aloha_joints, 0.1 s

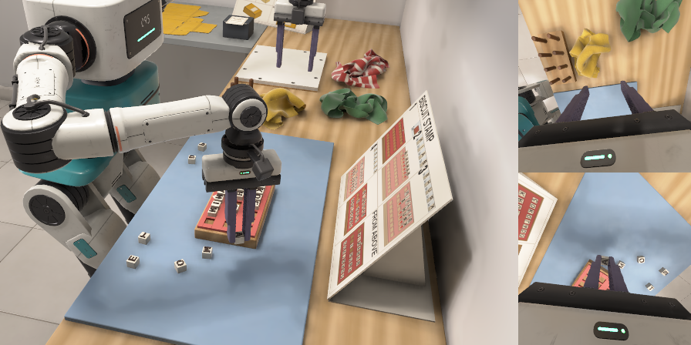R joints 85 65 -82 97 -92 94 96, 465 -372 84, 0 0 -100, -90 -44 0, 17. L joints 125 40 -116 93 -64 87 135, 481 226 204, 0 0 -100, 100 -2 0, 77. Torso joints 288. Base. Camera 602 -1035 664, -13 83 -55, 98 19 5
[2.183, 0.702, -2.027, 1.614, -1.119, 1.525, 2.350, 0.60, 1.490, 1.128, -1.434, 1.686, -1.598, 1.640, 1.670, 0.13, 0.288, 0.000, 0.000, 0.000]

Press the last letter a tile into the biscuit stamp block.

[2.184, 0.702, -2.027, 1.614, -1.119, 1.525, 2.350, 0.60, 1.503, 1.103, -1.419, 1.697, -1.590, 1.667, 1.418, 0.00, 0.288, 0.000, 0.000, 0.000]
